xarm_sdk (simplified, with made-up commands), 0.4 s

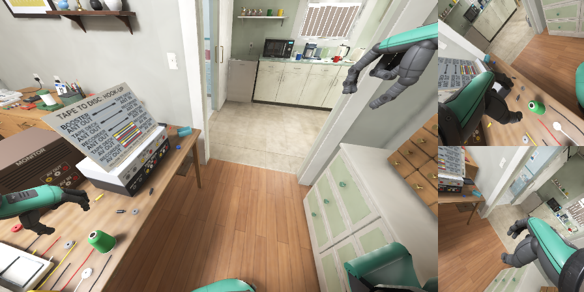R 314 -400 544, 14 0 -99, 99 0 14, 44, tips 16 17 125, 24 76 125, 6 76 125, -10 40 66, -21 39 59. L 387 328 239, 1 0 -100, -66 75 0, 64, tips 15 -7 124, 24 -86 126, 7 -86 125, -10 -40 66, -22 -39 59. Base. Head -15 38. Camera 103 -25 657, 73 -21 -65, -27 -96 1
right.set_servo_cartesian([313.9, -399.9, 543.7, 171.9, 0.2, 90.2])
right.set_gripper_position(386)
right.move_thumb(15.5, 17.5, 124.5)
right.move_index(24.2, 76.2, 125.2)
right.move_middle(6.5, 76.0, 124.7)
right.move_ring(-10.2, 40.4, 66.1)
right.move_little(-21.1, 39.1, 59.3)
left.set_servo_cartesian([387.1, 327.7, 238.8, -179.8, 0.3, -139.0])
left.set_gripper_position(563)
left.move_thumb(15.1, -7.2, 124.3)
left.move_index(23.8, -85.7, 125.8)
left.move_middle(6.6, -85.9, 125.5)
left.move_ring(-9.9, -40.5, 65.6)
left.move_little(-21.7, -39.5, 59.1)
base.move(0.0, 0.0, 0.0)
head.move(-15.5, 38.0)

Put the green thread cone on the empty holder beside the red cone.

right.set_servo_cartesian([314.2, -397.9, 544.3, 172.0, 0.3, 90.2])
right.set_gripper_position(390)
right.move_thumb(15.5, 17.3, 124.5)
right.move_index(24.2, 76.3, 125.2)
right.move_middle(6.4, 75.5, 124.7)
right.move_ring(-10.3, 40.5, 65.4)
right.move_little(-20.6, 38.9, 59.1)
left.set_servo_cartesian([387.4, 329.7, 227.3, -179.8, 0.1, -139.0])
left.move_thumb(15.4, -6.9, 124.2)
left.move_index(23.8, -85.9, 125.8)
left.move_middle(6.6, -86.0, 125.5)
left.move_ring(-9.9, -40.5, 65.7)
left.move_little(-21.4, -39.4, 58.5)
base.move(0.1, 0.4, 0.0)
